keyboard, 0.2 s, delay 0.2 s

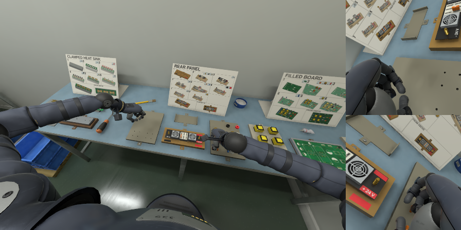R 214 572 295, -4 100 -3, 13 3 99, 14, tips 18 26 107, 17 67 108, 7 43 74, -10 41 66, -21 39 60. L -203 533 422, 0 100 0, -82 0 -57, 0, tips 18 -37 107, 19 -56 108, 6 -43 74, -10 -40 66, -22 -39 60. Base. Camera 1426, 0 76 66, 100 0 0

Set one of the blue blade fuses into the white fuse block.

R> d30 f7 s9 l1
